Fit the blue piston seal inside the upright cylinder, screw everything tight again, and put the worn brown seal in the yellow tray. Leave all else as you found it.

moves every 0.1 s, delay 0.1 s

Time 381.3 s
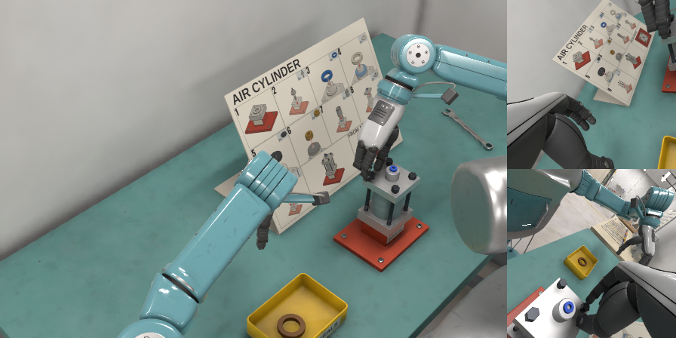C541 R556701492499600501452501412011t514528625i515564625m506544574e627672498 L502701455500600500527500404058t515490624i521417626m504417625e471677374

R500501499500451499500e447497481
R500501499500467499500i500495500
R500500499500485499500t500501499i500498499
Rt501504498i501494498m500500499
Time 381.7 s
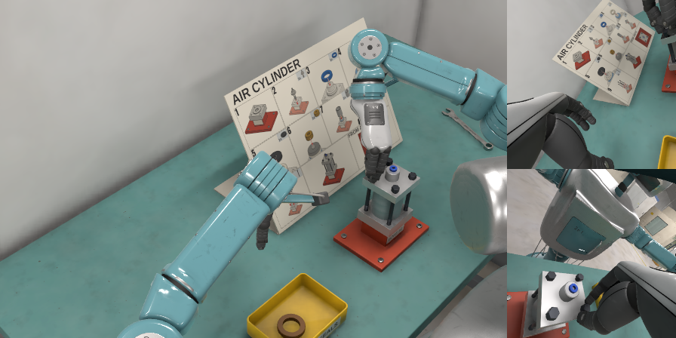C541 R555701491499600499510500401004t515534624i515561626m506544574e612671492 L502701455500600500527500404058t515490624i521417626m504417625e471677374

Rt501509497i502490496m500500497
Rt501512496i502487495
R500500500501505500500m500500497
R500500501501527500500i502488496m500500497
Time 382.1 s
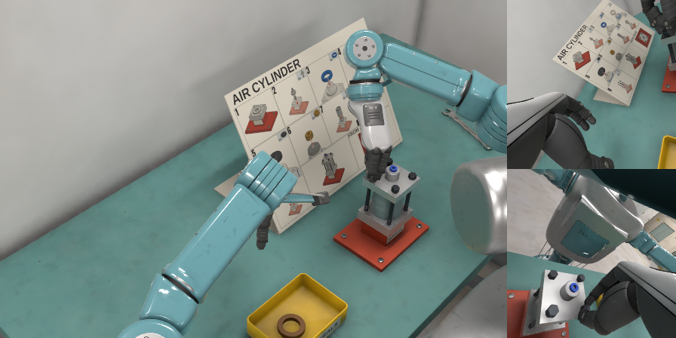C541 R555701491500600500511500401001t516536623i516559625m506544572e612671492 L502701455500600500527500404058t515490624i521417626m504417625e471677374

R500500501500549500500m500500497e551501520
R501499501500560500500m500500497
R501499501499563500500m500500497e564493512
R500500501499563501500
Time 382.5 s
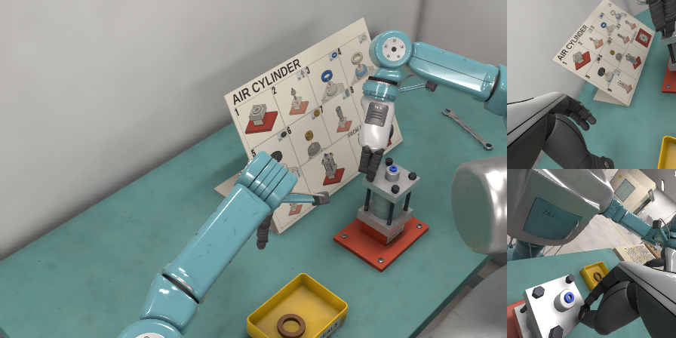C541 R556701491501600501446502416000t515536623i516559625m506544568e635670500 L502701455500600500527500404058t515490624i521417626m504417625e471677374

R500500501500562501500t501509497m500500497e550478497
R500499501500557502500e538469490
R500499501500552502500m500500497
R500500501499550501500
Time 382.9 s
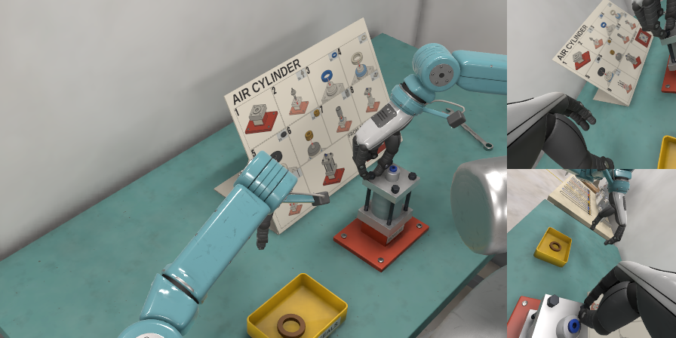C541 R556701491501600501401501485001t516536623i516559625m507544565e651659497 L502701455500600500527500404058t515490624i521417626m504417625e471677374

R500500501500550501500e501464483
R500499501500551500500
R501499501500554500500
R500500501500558500500e464466475
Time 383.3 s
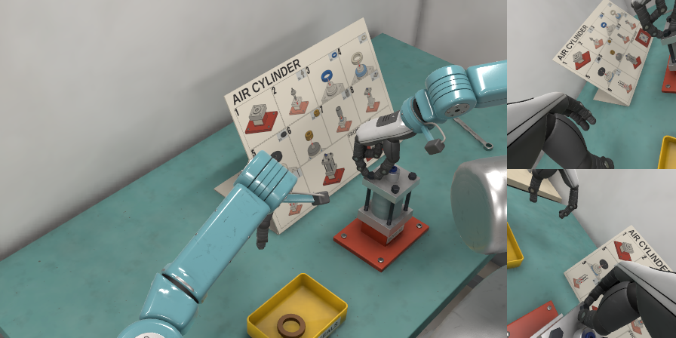C541 R556701491501600500412501547001t516536623i516558625m507544563e649648492 L502700455500600500527500404058t515490624i521417626m504417625e471677374

R500500501501560500500
R500499501501562500500
R500499501501562500500e447496482
R501499501501562500500t501512496i501490496m500501499
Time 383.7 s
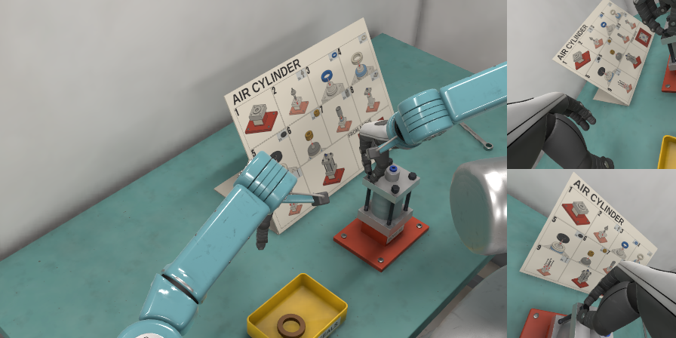C541 R555701491500600499477501597001t516535623i516557625m507544563e632637481 L502701455500600500527500404058t515490624i521417626m504417625e471677374

R500500500500562500500
R500500500500560500500
R500500500500550500500e465519494
R500500500500538500500t501510497i501493498e475523503
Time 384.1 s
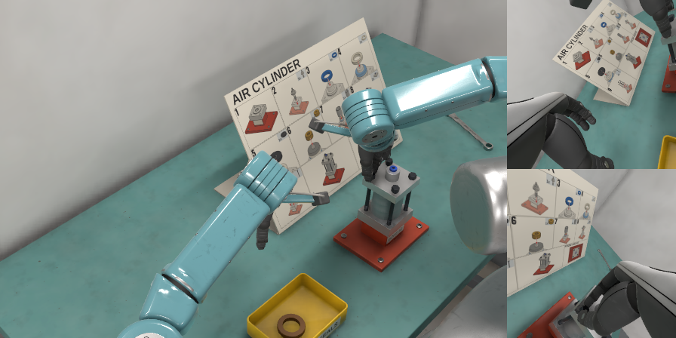C541 R556701491500600500568501573002t515534623i516557624m507545562e608643474 L502701455500600500527500404058t515490624i521417626m504417625e471677374

R500500500500524500500t501503499i500498499
R500499500500509500500t501499500i500501500
R500499500501480500500t501498500e512487498
R500500501500454500500t501498500i500501500e528477501
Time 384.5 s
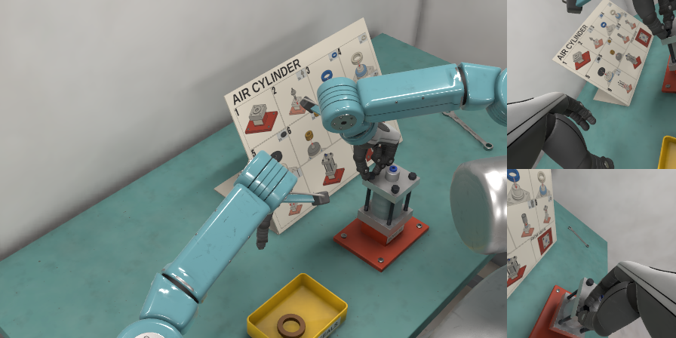C541 R556701491499600500586501551004t515533624i516559625m507545562e605647475 L502701455500600500527500404058t515490624i521417626m504417625e471677374

R501500500500441500500
R501500500500438500500t500499500
R500500500500438500500
R500500500500438500500
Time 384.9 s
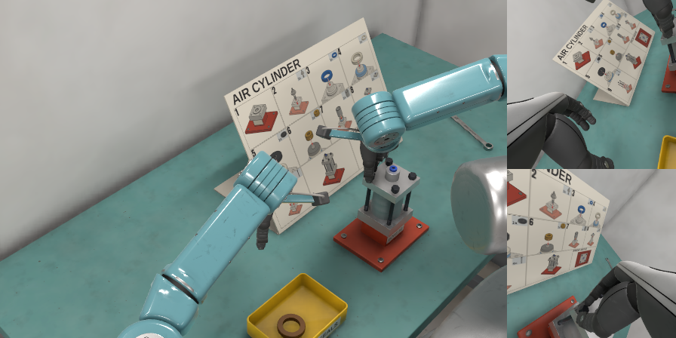C541 R556701491500600500517500599007t516531624i516560625m507545562e625640482 L502701455500600500527500404058t515490624i521417626m504417625e471677374

R500500500499438500500i500501500m500500501
R500500500499439500500i500503500m500500502e552523524
R500500500499441501500t500499500
R500500500499443501500m500500502
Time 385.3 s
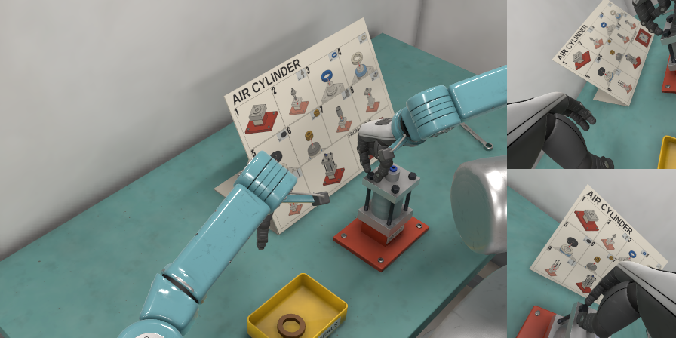C541 R556701491501600500434501575008t516531624i516561625m507545564e645649492 L502701455500600500527500404058t515490624i521417626m504417625e471677374

R500500501499447501500m500500502
R500500501499450501500i499501501m500498505e513526511
R500501501499451500500t499499501m500499504
R500501502500450500500
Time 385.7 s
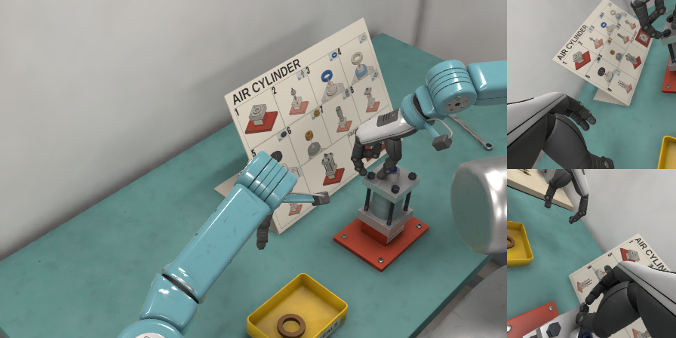C541 R555701491500600501400500508007t517532623i515563625m507544568e651661497 L502701455500600500527500404058t515490624i521417626m504417625e471677374

R501502502499447500500m500500502e477528510
R501502501499443499500t498496501m500500502
R500501500499440499500t499496501m500500502e451516501
R499500500499438500500t500499500m500500502
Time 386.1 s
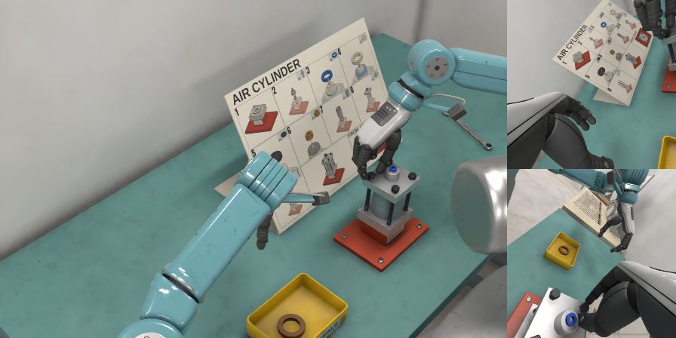C541 R556701492500600501423501436009t515529625i515564626m507543570e637670500 L502701455500600500527500404058t515490624i521417626m504417625e471677374

R499500499499439500500t500504500i500497500m499500504
R500501499500445499500t501507500i501494500e442499482
R500501499500455499500i500499500
R500500499500473499500t501503499i501496499
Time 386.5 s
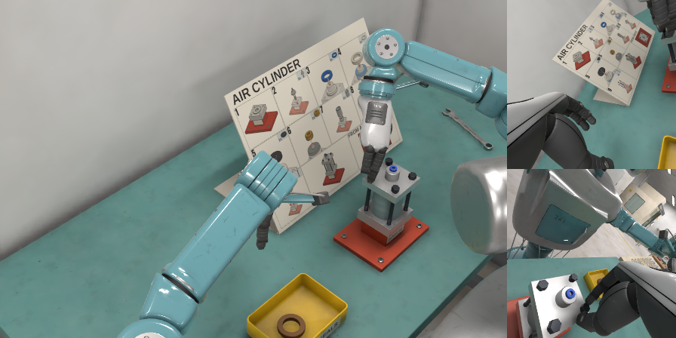C541 R556701491499600500495500400004t515533625i515561626m506543574e615671494 L502701455500600500527500404058t515490624i521417626m504417625e471677374

R500500500500489499500t500505497i501492497m500500498
Rt501510496i502487496m500500497
Rt501511496i502487495m500500497
Rt501511496i502487495m500500497
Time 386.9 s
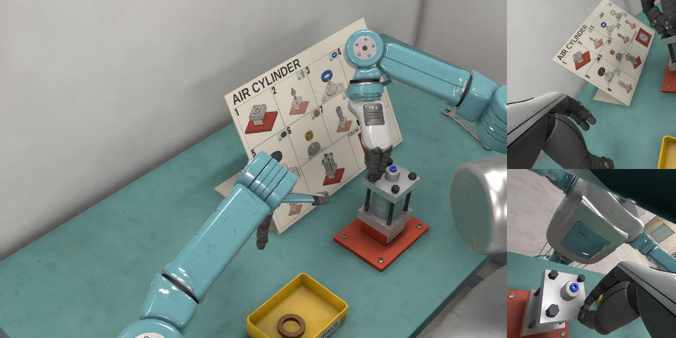C541 R556701491500600499512499401001t516536623i516559625m506544572e611671492 L502701455500600500527500404058t515490624i521417626m504417625e471677374

R500500500501512500500m500500497
R500500501501535500500m500500497e537499516
R500500501500554500500t501511497m500500497
R500500501500562500500m500500497e563497517
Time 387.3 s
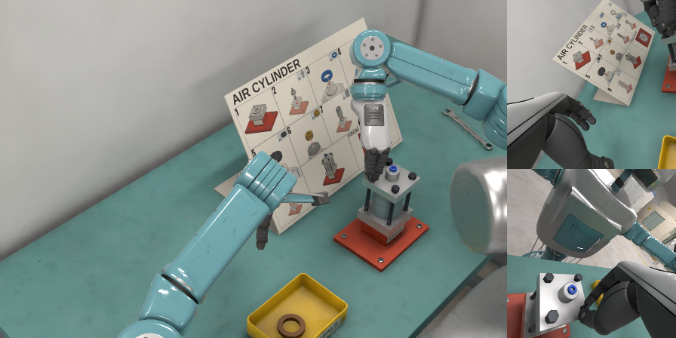C541 R555701491500600501491501400000t516536623i516559625m506544569e618671495 L502701455500600500527500404058t515490624i521417626m504417625e471677374

R500500501499563501500
R501500501499563501500m500500497e557484502
R500499501499560501500
R500499501500555501500m500500497e532468489
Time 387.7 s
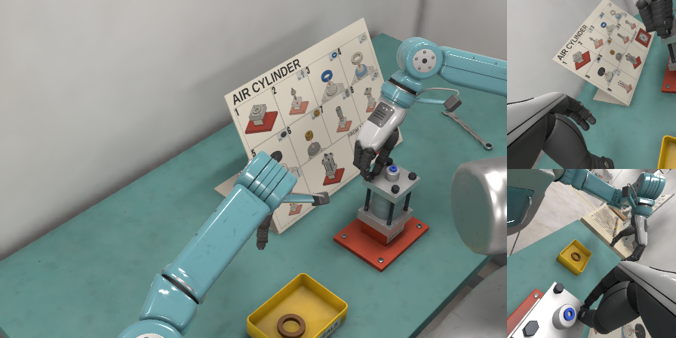C541 R556701491501600501417502445000t516536623i516559625m506544566e642668500 L502701455500600500527500404058t515490624i521417626m504417625e471677374

R500500501500552502500
R500500501500551502500
R500500501500550501500e497464482
R500500501500551500500
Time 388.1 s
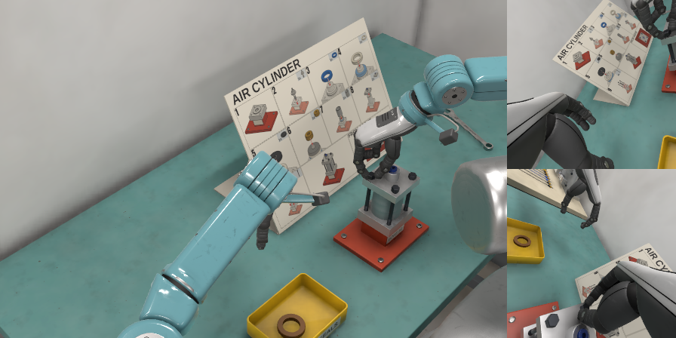C541 R556701491501600500404501527000t516536624i516559625m506544563e650651493 L502701455500600500527500404058t515490624i521417626m504417625e471677374

R500499501500555500500
R500499501500559501500e462467475
R500500501501561501500
R500500501501562500500
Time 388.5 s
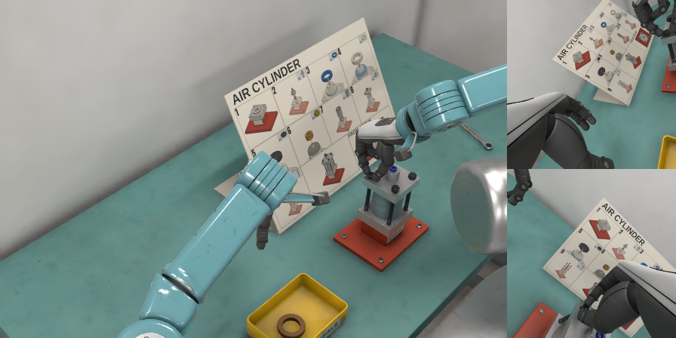C541 R556701491500600499452501588001t516535624i516558625m506544563e636638483 L502701455500600500527500404058t515490624i521417626m504417625e471677374

R500500501500562500500e447501484
R500500501500562500500
R500501500500562500500t500514495i502490497m500501500
R500501500500557499500
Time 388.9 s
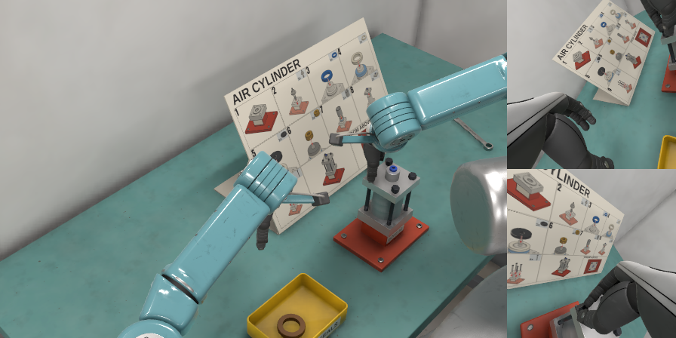C541 R556701491499600499528501596001t516534624i516556624m506544563e620638477 L502701455500600500527500404058t515490624i521417626m504417625e471677374

R500502500500547500500t501510497i500497499e467521497
R500504500499534500500t501500500i500501500e479523505
R500504500499520500500t501496501i500501500
R500504500499501500500t500494501i500502500m500499500
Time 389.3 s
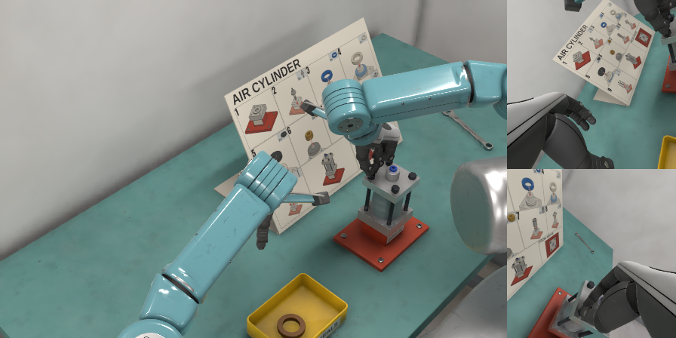C541 R556700491500600500585500553000t514540622i517554623m506545563e605646475 L502701455500600500527500404058t515490624i521417626m504417625e471677374

R499504500499472500500i499503500e516485499
R499504500499448500500t500493502e532477503
R500503499499438500500t500492502i499503501e544485515
R500504499499436500500t499492502
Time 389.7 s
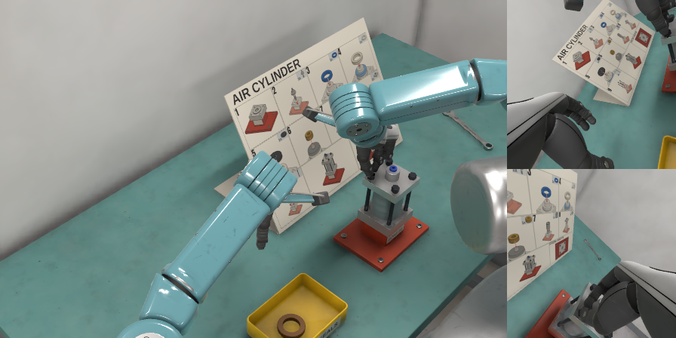C541 R556700492500600501553500584000t516538622i516556623m506544563e616640477 L502701455500600500527500404058t515490624i521417626m504417625e471677374

R500503500499437500500t499493501i500501500
R500502499499437500500t499496501e553510525
R500501499499436500500
R500500499499437500500t500501500
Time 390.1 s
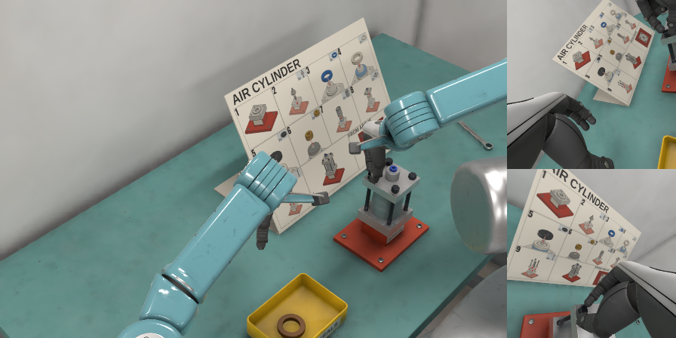C541 R556701492501600500468500595007t514529624i516558624m506544563e637644488 L502701455500600500527500404058t515490624i521417626m504417625e471677374

R500500499499439501500t500503499e545530521
R500500499499442501500
R500500499499447501500
R500500500499450501500e509528512
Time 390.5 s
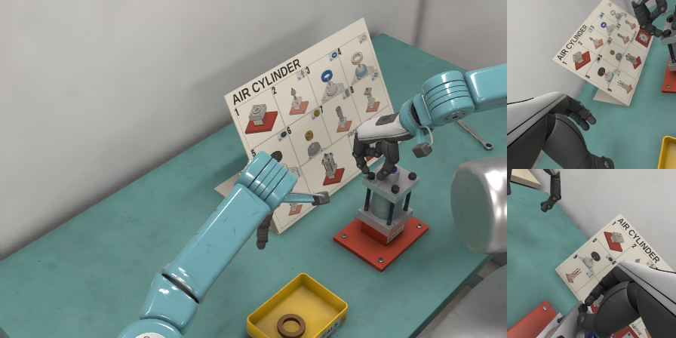C541 R556701491502600500411501546006t514531624i516560624m506544563e649653494 L502701455500600500527500404058t515490624i521417626m504417625e471677374

R501500501500451501500
R501500501500449501500
R501502501499446500500t500498501i501498500e474527509
R500502500499442500500i501497499
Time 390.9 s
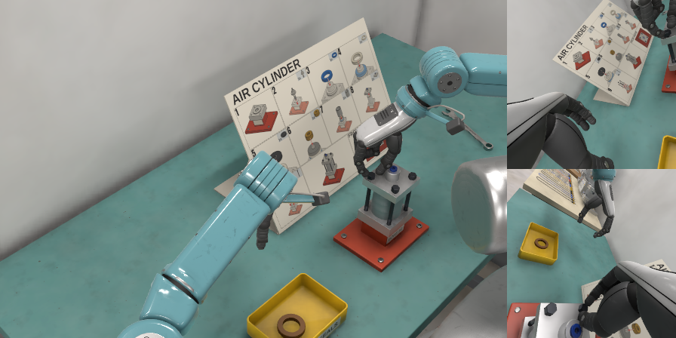C541 R556701492500600501406501467005t515532623i516560624m506544563e645667500 L502701455500600500527500404058t515490624i521417626m504417625e471677374

R500501499500439500500i501496499e450513499
R501501499500437500500
R501501500500440499500t500503500i499504501m500500511
R500503500500448499500t501504500i499505501
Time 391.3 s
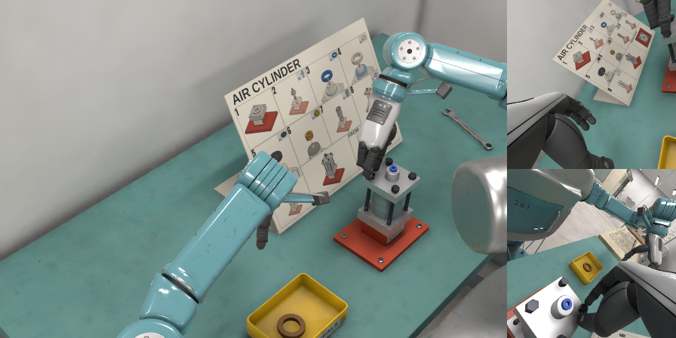C541 R555701491499600500455500411006t515531624i516560624m506544563e629671499 L502700455500600500527500404058t515490624i521417626m504417625e471677374

R500502500501460499500t501500500i499503501m500500509e458495482
R501501499501478499500t500503499i500496499m500500502
R501499500501492499500t501506498i501491498m500500497
Rt500508498i501492498
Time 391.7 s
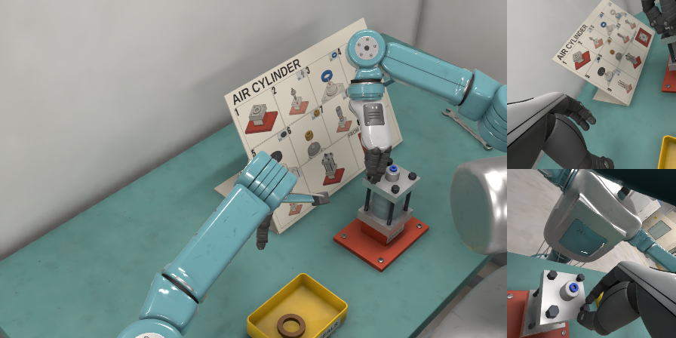C541 R556701491499600499510500401005t515533624i516563625m506543574e612671492 L502701455500600500527500404058t515490624i521417626m504417625e471677374

Rt501508498i501493498m500500497
R499500500500501500500t501508498i501492498m500500497
R499500500501518500500t501509497i501491497m500500497
R500501500501542500500t501510497i502489497m500500497
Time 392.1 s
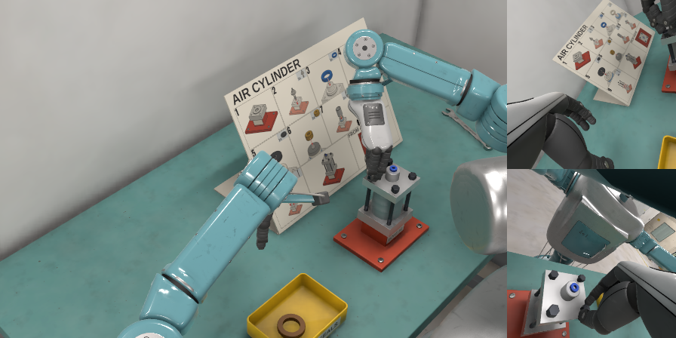C541 R556701491500600500509500400001t516536624i516559625m506544569e614671493 L502701455500600500527500404058t515490624i521417626m504417625e471677374

R501501501500558500500t501511496i502488496m500500497e561500521
R500501501499562500500m500500497
R500501501499563501500t501510497m500500497e561491508
R500501501500563501500m500501498
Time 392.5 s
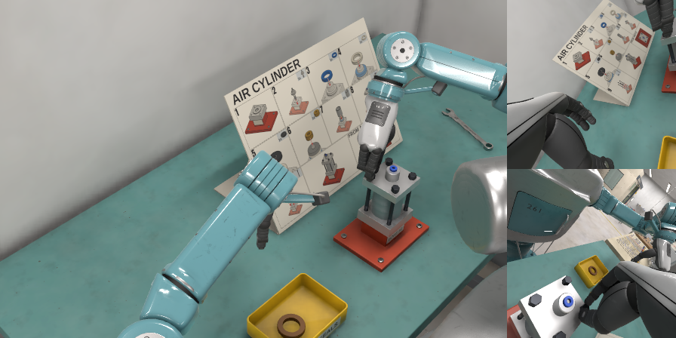C541 R556701491501600501435502424000t516537623i516559625m507544565e638669500 L502701455500600500527500404058t515490624i521417626m504417625e471677374

R500501501500559501500e543473493 Le500500500
R500501501500554502500
R500501501500551502500e518467486
R500501501499550501500
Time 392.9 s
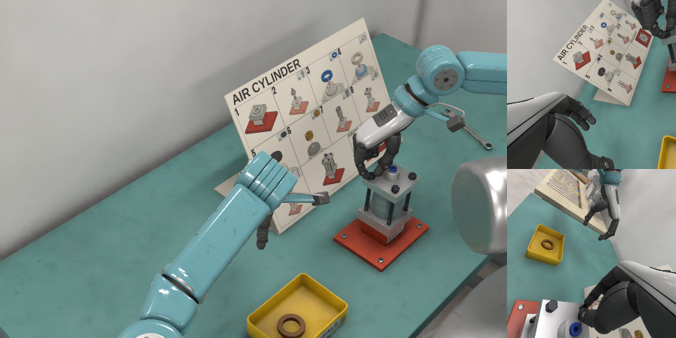C541 R556701491501600501401501487000t516537623i516559625m507545564e650661497 L502700455500600500527500404058t515490624i521417626m504417625e471677374

R500501501499550500500e493464482
R500501501500552500500
R500501501501556500500e468465477
R500502501500559500500t500508497i501492497m500500499
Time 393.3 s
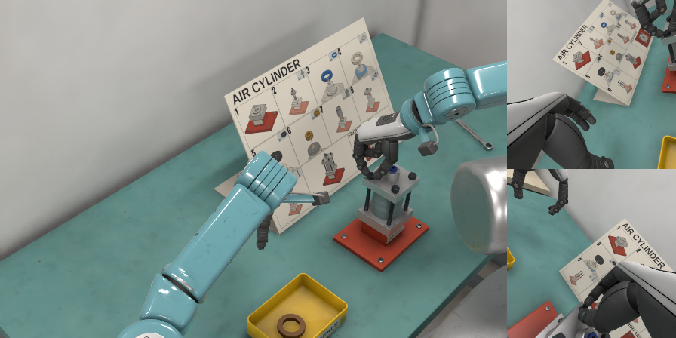C541 R556701491501600499424501565000t516536623i516558624m507545564e644643488 L502700455500600500527500404058t515490624i521417626m504417625e471677374

R500502501500561500500t499504499i500497499m500500501e449474471
R500501501501563500500m500500502e446488477
R500501501501563500500m500499504e446505486
R500502501500562500500i500498500
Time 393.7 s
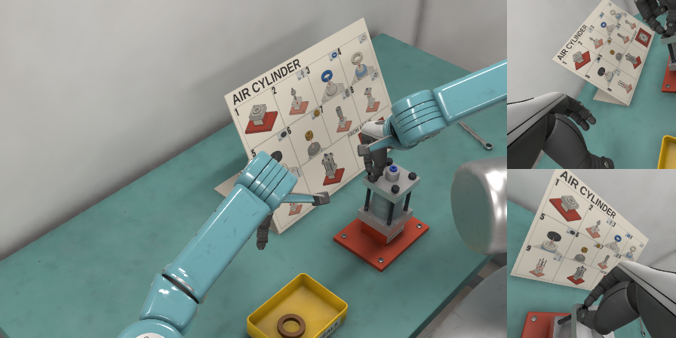C541 R556701491500600500502500600002t515534624i516558624m507544565e623638479 L502701455500600500527500404058t515490624i521417626m504417625e471677374

R500502500499562499500t501507498
R500502499500555499500t502508498i500499500m500500501
R500503499500544499500t502507498m500500501e472522499
R500502500499530500500t501503500i500499500
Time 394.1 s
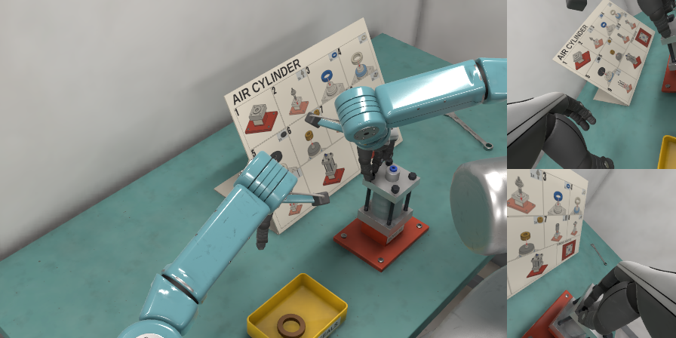C541 R555701491500600501574500567001t514535624i516558625m507544567e607644474 L502701455500600500527500404058t515490624i521417626m504417625e471677374

R500501500499517500500t500499500i500499500m500500499
R500498500499493500500t500498500i500501500m500500499
R500495500499465500500t500498500i500502500e521480499
R501491500499448500500t500497500i500503500e536473501
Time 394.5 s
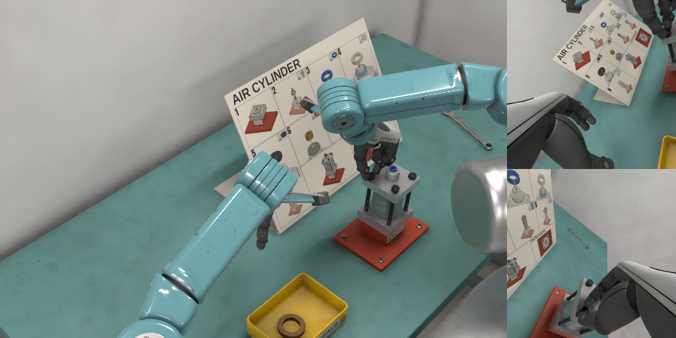C541 R555700492500600500579500561003t514533624i516558625m507544567e609643475 L502701455500600500527500404058t515490624i521417626m504417625e471677374

R502487498499442500500t501497500i500504500m500500502e544483512
R503487496499441500500i499504500m500499503
R506489494500441500500m500498504
R508492491500442500500i499502501m500499503e557507522
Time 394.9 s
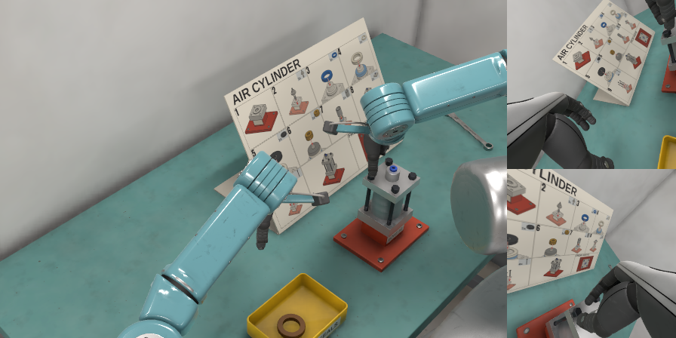C541 R556696491500600499519500598008t514530624i516562625m507543569e623639479 L502701455500600500527500404058t515490624i521417626m504417625e471677374

R509497491499442500500e557515522
R508500492499441500500m500501502e553525523
R509501492499441500500e547532521
R509501492499442500500e538535518
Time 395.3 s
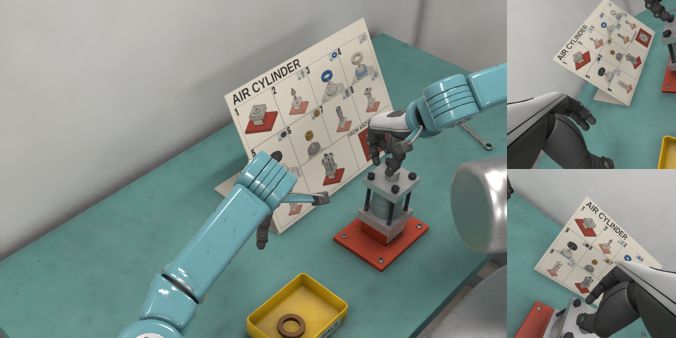C541 R560694487501600500430500571009t515530624i515564626m507542572e650648491 L502700455500600500527500404058t515490624i521417626m504417625e471677374

R508501492499444500500m499501502e527534515
R508500492499444500500
R508501492499444500500
R506503494498444499500
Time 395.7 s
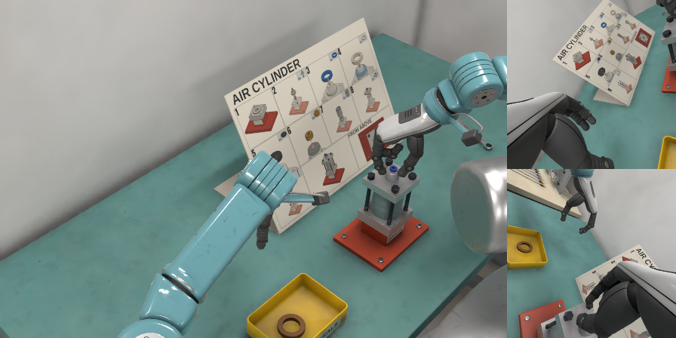C541 R563694484500600501400500508009t515530624i515564626m506543574e657658496 L502700455500600500527500404058t515490624i521417626m504417625e471677374

R503506496498443499500
R501509497498441499500e462522509
R500512498499440499500e453517505
R500512499499440499500e448511500
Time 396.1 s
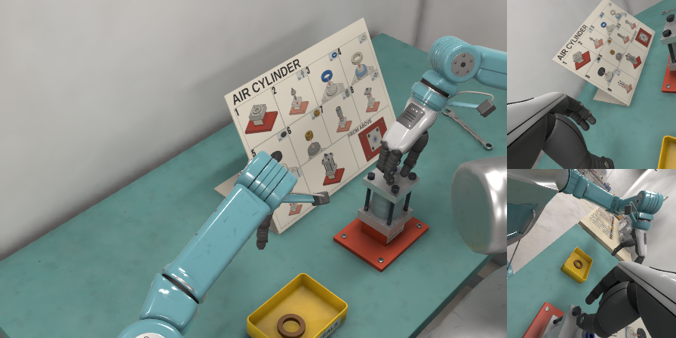C541 R565696482499600501426501432009t515530624i515564626m506543574e649669500 L502701455500600500527500404058t515490624i521417626m504417625e471677374

R499511499499441498500e444506495
R499509499499446498500t501504500i501494500e449502491
R499507499499457498500e460500490
R500504499499472498500t499502501e474501492
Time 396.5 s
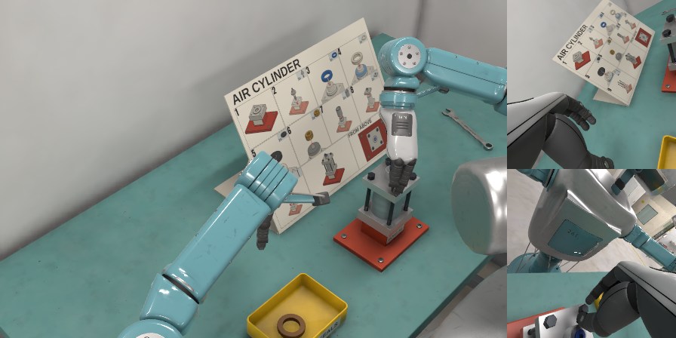C541 R565700482499600501508501400004t516534624i516562626m506543574e625672498 L502701455500600500527500404058t515490624i521417626m504417625e471677374

R501503499500487499500t499499500i500496499
R500502500500496499500t500503499i501492498m500500499
Rt501508497i502488496m500500497
Rt501512496i502485495
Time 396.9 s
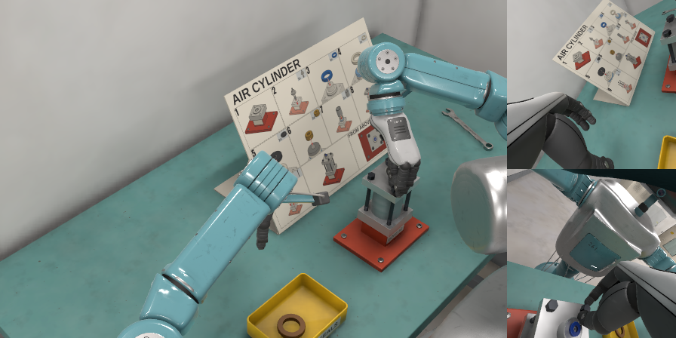C541 R565701482499600500526500403003t515534624i515560626m506544574e621673497 L502701455500600500527500404058t515490624i521417626m504417625e471677374

R500500501500503500500t501512496i502486494m500500497
R500500501501523500500m500500497
R500500501501546500500m500500497e542499511
R501500501500559500500m500500497
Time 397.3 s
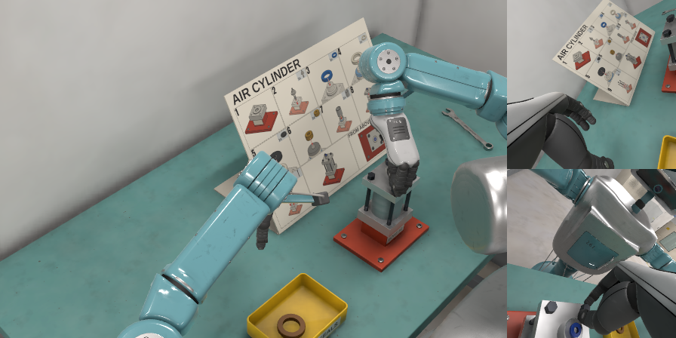C541 R565701482500600501505501400001t515535623i516558625m506544570e629673499 L502701455500600500527500404058t515490624i521417626m504417625e471677374

R500499501499562500500m500500497e559496506
R500499501499563501500
R500499502500563501500m500500497e552485495
R500499502499559501500
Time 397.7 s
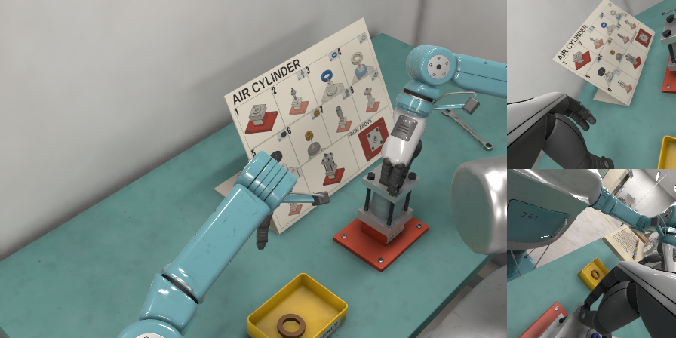C541 R565701482501600501434502425001t514536623i516558625m506544567e646671501 L502700455500600500527500404058t515490624i521417626m504417625e471677374

R500499501499555501500i502486496m500500497e531472487
R501499501500553501500
R501499501500552501500e508465484
R501499500500553501500m500501499
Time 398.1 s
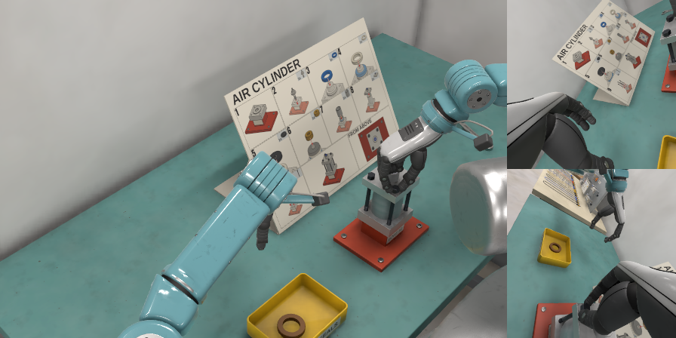C541 R565701482501600500400501505001t515535623i516558625m506544564e660657495 L502701455500600500527500404058t515490624i521417626m504417625e470677374

R501500500500555501500
R500500500500556501500e469463482
R500500501500559500500
R500500500501561500500e449466475
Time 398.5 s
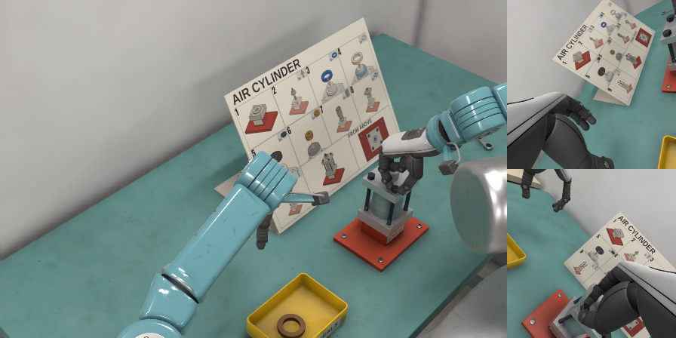C541 R565701482500600499433501574002t515535624i516558626m506545563e648642487 L502701455500600500527500404058t515490624i521417626m504417625e471677374

R500500500501562500500
R500499500501562500500e446482473
R500499500500562500500
R500500500500561500500
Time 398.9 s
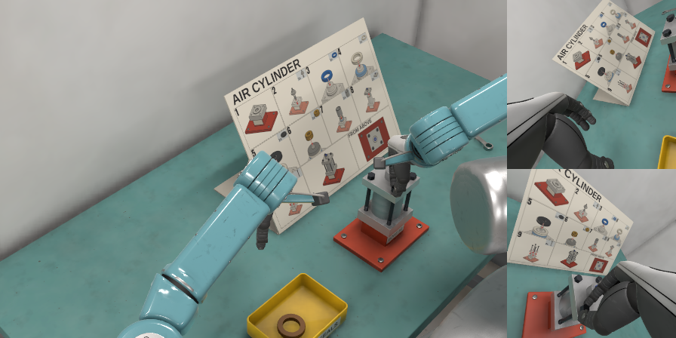C541 R565701482500600499505501600002t515534624i516557625m506545563e631635479 L502701455500600500527500404058t515490624i521417626m504417625e471677374

R500500500500551499500t503513496i502489496e464502485
R500499500501539499500t503510497i502491497
R500499500501525500500t501504499i500496499
Rt500499500i499500500
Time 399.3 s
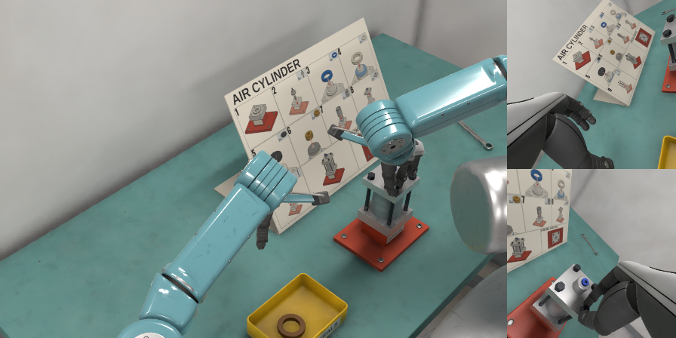C541 R565701482500600500572500570002t514534624i516557625m506545563e616635472 L502701455500600500527500404058t515490624i521417626m504417625e471677374

R500499501500483500500t500499500i499501500
R500499501500456500500t500498500i500502500
R500499500500441500500t500498500i500502500e540494514
R501500500500438500500t500497500i500503500
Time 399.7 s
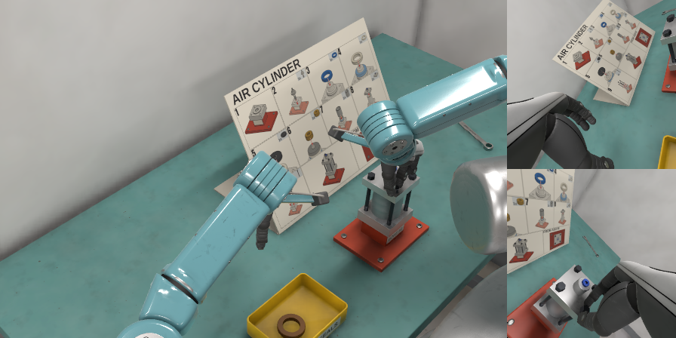C541 R565701482500600500548500588006t514531624i516560626m506545563e624634475 L502701455500600500527500404058t515490624i521417626m504417625e471677374

R500500500500438500500e552507523
R500501500499438500500i499503500
R500501500499438500500t500501500i499504500e556525526
R500501500499439500500i499503500m500500502
